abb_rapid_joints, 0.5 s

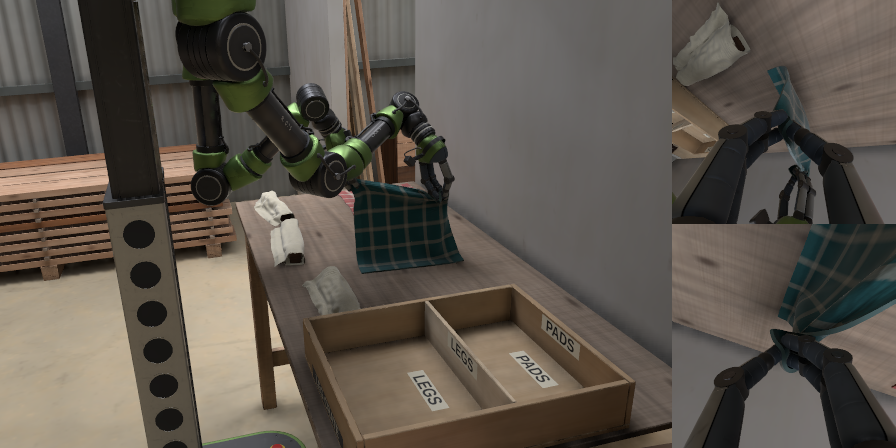R joints -36 33 77 -54 -106 -91, 624 28 191, 22 -10 -97, -37 91 -18, 0, tips 0 -6 146, 12 6 147, -12 6 148. L joints -21 -9 142 -27 -105 -107, 410 113 218, 23 -34 -91, 55 82 -16, 0, tips 0 7 147, 12 -5 148, -12 -7 147. Torso joints 711. Base. Camera -13 -1382 685, 23 91 -35, 97 -26 -4
T_ROB_R: MoveAbsJ [-35.6,33.5,77.0,-53.6,-105.6,-91.2], vmax, fine, tool0;
T_ROB_R: g_MoveTo 0.0;
T_ROB_R: Set_thumb [0.0,-6.2,146.0];
T_ROB_R: Set_index [11.5,5.9,146.8];
T_ROB_R: Set_middle [-11.5,5.9,147.5];
T_ROB_L: MoveAbsJ [-21.1,-9.1,142.3,-27.1,-104.9,-106.9], vmax, fine, tool0;
T_ROB_L: g_MoveTo 0.0;
T_ROB_L: Set_thumb [0.0,6.6,146.6];
T_ROB_L: Set_index [11.5,-5.0,147.7];
T_ROB_L: Set_middle [-11.5,-6.6,147.4];
Set_torso [711.5];
Set_base [0.0,0.0,0.0];

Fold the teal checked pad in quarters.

T_ROB_R: MoveAbsJ [-37.2,35.6,71.1,-51.8,-102.7,-89.1], vmax, fine, tool0;
T_ROB_R: Set_thumb [0.0,8.7,138.7];
T_ROB_R: Set_index [11.5,-5.0,141.5];
T_ROB_R: Set_middle [-11.5,-7.4,141.4];
T_ROB_L: MoveAbsJ [-20.1,-13.0,140.7,-29.5,-99.9,-104.1], vmax, fine, tool0;
T_ROB_L: Set_thumb [0.0,-8.2,139.4];
T_ROB_L: Set_index [11.5,7.1,142.0];
T_ROB_L: Set_middle [-11.5,4.3,142.3];
